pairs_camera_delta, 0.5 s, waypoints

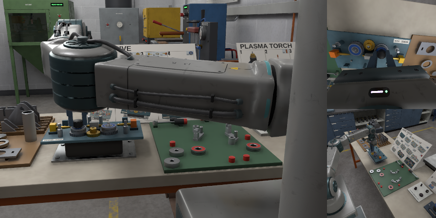R -227 31 867, 0 97 26, -95 9 -31, 24. Base. Camera 358, -1 -96 -27

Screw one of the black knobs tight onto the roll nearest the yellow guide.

position x=-1 y=-2 z=+0 rotation rx=+0.6 ry=-3.1 rz=-1.0 grip=+15 | base forward=+0 left=+0 turn_left=+0.0
